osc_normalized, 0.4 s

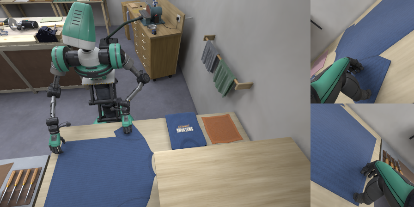R 562 -253 20, 0 -1 -100, 100 -1 0, 60, tips 15 9 124, 21 85 126, 4 84 125, -12 85 122, -28 87 109. L 460 224 23, 1 0 -100, -100 2 -1, 61, tips 15 -9 124, 21 -84 125, 4 -85 125, -12 -85 121, -28 -87 109. Base. Camera 1129 353 1126, -63 10 -77, 13 99 2

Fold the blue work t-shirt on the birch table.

[-0.005, 0.000, -0.037, 0.000, 0.000, 0.000, -0.25, 0.000, 0.000, 0.000, 0.000, 0.000, 0.000, 0.000, 0.000, 0.000, 0.000, 0.000, 0.000, 0.000, 0.000, 0.000, 0.002, 0.000, -0.037, 0.008, 0.011, 0.000, -0.26, 0.000, 0.000, 0.000, 0.000, 0.000, 0.000, 0.000, 0.000, 0.000, 0.000, 0.000, 0.000, 0.000, 0.000, 0.000, 0.000, 0.000, 0.000]
